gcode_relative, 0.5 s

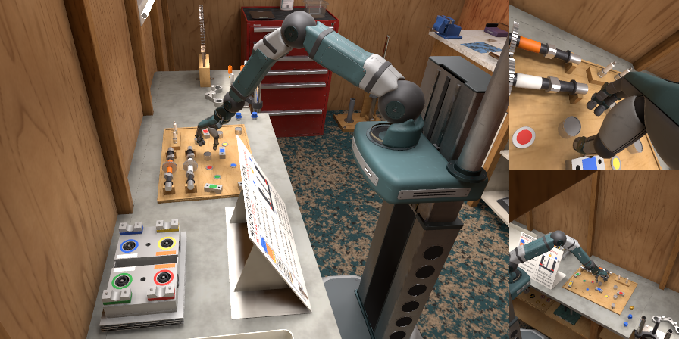R 584 -387 71, 0 0 -100, 79 -61 0, 46, tips 15 16 124, 24 77 125, 7 78 125. Base. Camera 533 873 846, -8 -81 -58, -100 9 2

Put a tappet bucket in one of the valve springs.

G91 G1 X3.6 Y5.4 Z-32.5 A0.2 B-0.1 C0.7 S46.4
